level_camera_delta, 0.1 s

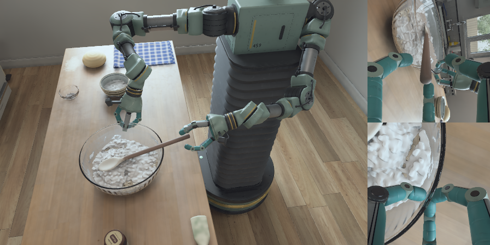R -224 862 794, -28 91 -31, -6 30 95, 4, tips 0 -13 133, 7 5 133, -7 5 133. L 9 796 696, -94 27 -19, -20 -93 -30, 53, tips 0 35 147, 30 -17 147, -30 -17 147. Camera 1891, 0 72 69, 100 0 0

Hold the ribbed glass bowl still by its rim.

R500500500500500500504t500497500i503501500m497501500 L531493506500500500517t500508500i507495500m493495500
